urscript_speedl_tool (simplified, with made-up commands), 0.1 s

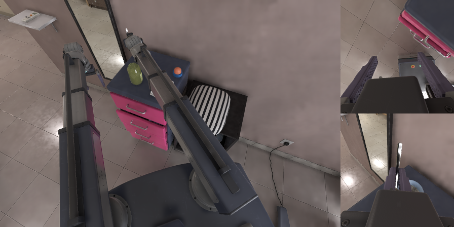R -240 551 848, -31 44 84, 94 0 35, 6. L -432 685 605, 0 100 0, 95 0 30, 80. Camera 799, 0 85 52, 100 0 0

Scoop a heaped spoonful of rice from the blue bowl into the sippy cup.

right: speedl(in_tool([-0.001, 0.058, 0.139, 0.08, -0.28, -0.03]), a=5)
right: rq_move(255)
left: speedl(in_tool([0.000, 0.000, 0.000, 0.00, 0.00, 0.00]), a=5)
left: rq_move(0)
